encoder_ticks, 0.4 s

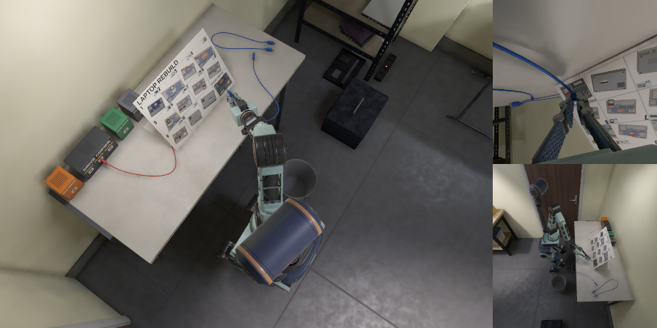R joints 50 16 -1 136 -30 -37 17, 449 -384 77, 76 -47 -46, 53 85 1, 9. Torso joints 234. Base. Camera -42 269 1501, 18 -28 -94, -85 -53 0
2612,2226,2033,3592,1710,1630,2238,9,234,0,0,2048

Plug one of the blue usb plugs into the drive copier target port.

2689,2199,2062,3626,1372,1550,2397,0,234,0,0,2048
